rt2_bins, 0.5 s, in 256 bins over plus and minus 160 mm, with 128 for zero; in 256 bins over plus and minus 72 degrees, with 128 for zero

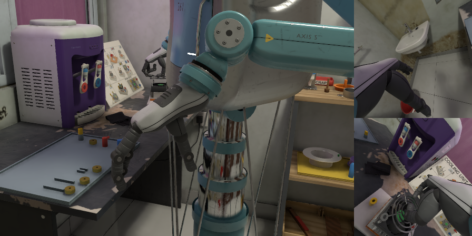R -39 -643 853, 0 0 -100, 91 -41 0, 10, tips 18 29 107, 18 63 108, 6 45 63. L 350 340 921, 0 0 -100, -100 0 0, 96, tips 15 12 123, 21 -106 124, 4 -106 125. Base. Camera 533 788 1163, -41 -86 -31, -90 43 2

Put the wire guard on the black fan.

0 125 127 123 129 128 128 255 128 128 128 128 128 128 128 128 128 128 128 128 128 128 128 0 128 128 128 128 128 128 128 128 128 128 128 128
